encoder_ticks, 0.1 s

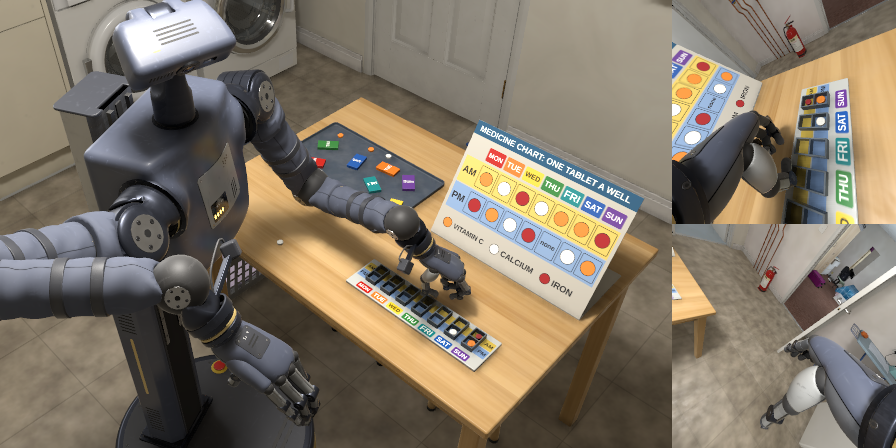R joints 35 122 -20 131 104 -53 31, 383 -380 390, 0 0 -100, 100 0 0, 96, tips 15 -12 123, 21 106 124, 4 106 125, -13 107 122, -28 104 102. L joints 14 22 -25 107 4 -80 38, 530 193 38, 1 0 -100, -99 -15 -1, 12, tips 17 -28 107, 18 -66 108, 6 -43 74, -10 -40 66, -21 -39 60. Torso joints 683. Base. Camera 661 -912 1236, -24 70 -67, 95 33 0
2441,3437,1820,3536,3227,1440,2402,96,15,-12,123,21,106,124,4,106,125,-13,107,122,-28,104,102,2210,2295,1758,3266,2089,1140,2482,12,17,-28,107,18,-66,108,6,-43,74,-10,-40,66,-21,-39,60,683,0,0,2048

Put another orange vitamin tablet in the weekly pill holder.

2442,3437,1819,3536,3226,1440,2402,96,15,-12,123,21,106,124,4,106,125,-13,107,122,-28,104,102,2128,2351,1824,3340,2100,1127,2513,12,17,-28,107,18,-66,108,6,-43,75,-10,-40,66,-21,-39,60,683,0,0,2048
